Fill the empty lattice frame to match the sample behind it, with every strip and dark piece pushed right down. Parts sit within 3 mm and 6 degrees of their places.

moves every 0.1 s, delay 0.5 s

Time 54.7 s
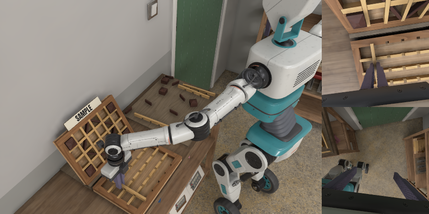C543 R660691613500600500577500564128e733638600 L462760409499600500553500585009e535681420

L500502500
L501502499
L501503499
L500504500
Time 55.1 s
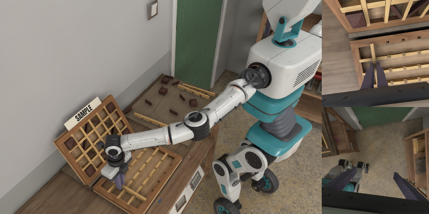C543 R660691613500600500577500564128e733638600 L462761409500600500553500585009e535681421

L500505500
L500505500
L500503500
hold
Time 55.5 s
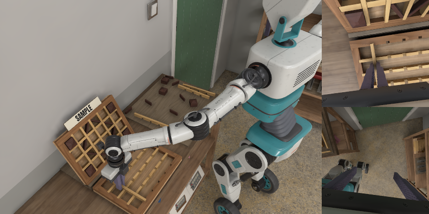C543 R660691613500600500577500564128e733638600 L462761409499600500553500585009e535680421

hold
L500501500500500500511
L500500500
hold
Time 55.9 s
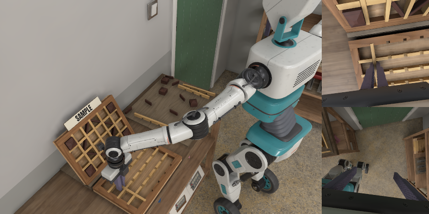C543 R660691613500600500577500564128e733638600 L462763409500600500553500585009e534680422

hold
hold
hold
L500490500
L501480502
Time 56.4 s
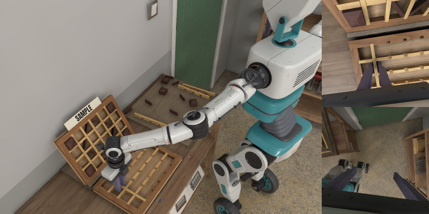C543 R660691613500600500577500564128e733638600 L462763409500600500553500585020e534680422

L507476511
L514476521500499499500
L520482531
L524490540500499500500
L525496544
L523499546501499499500e509505494
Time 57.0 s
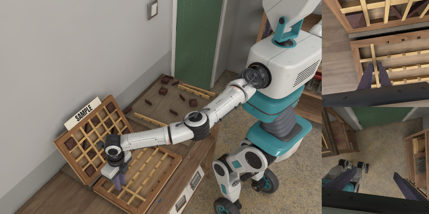C543 R660691613500600500577500564128e733638600 L462759409499600500553500585020e536680420

L521501548e504504498
L520502549501499499500e499502501
L518501549501499499500e494499504
L516501550501499499500e490497507
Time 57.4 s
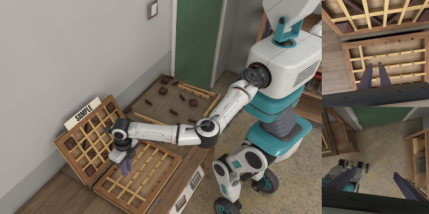C543 R660691613500600500577500564128e733638600 L469751422499600499552501586020e545683413

L513501550501499499500e486495510
L511500550501499499500
L509500551
L507500551501499500500
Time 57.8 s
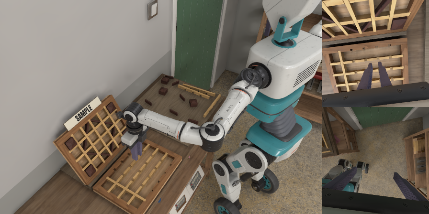C543 R660691613500600500577500564128e733638600 L478751442499600499551501586020e547684411

L506500551
L503500550501499500500
L501500550
L499501550500499500500
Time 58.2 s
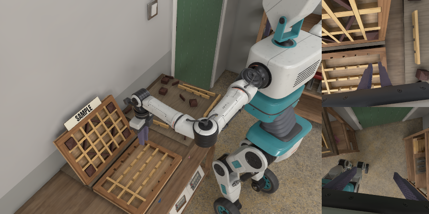C543 R660691613500600500577500564128e733638600 L484751464500600499549501587020e541682415

L498502546
L497504538
L497506526501499500500
L498508514e494496515
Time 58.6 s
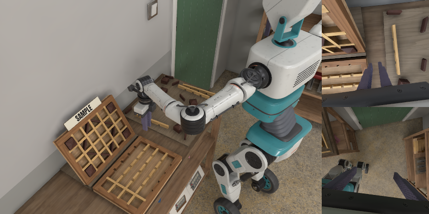C543 R660691613500600500577500564128e733638600 L486751486500600500548500588020e530676426

L499505506e498495506
L499501502e500498500
hold
hold
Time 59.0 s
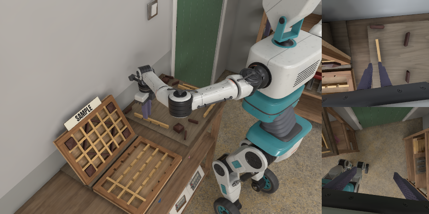C543 R660691613500600500577500564128e733638600 L485752506500600499547501588020e520671441

L500509500
L500518499
L500520499
L500516500
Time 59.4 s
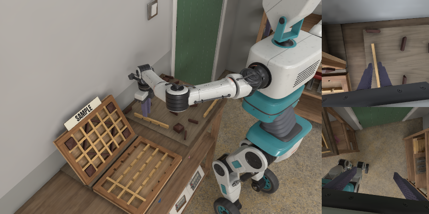C543 R660691613500600500577500564128e733638600 L484754510500600500546500589020e519670445

L500511500
L500507500
L500504500
hold
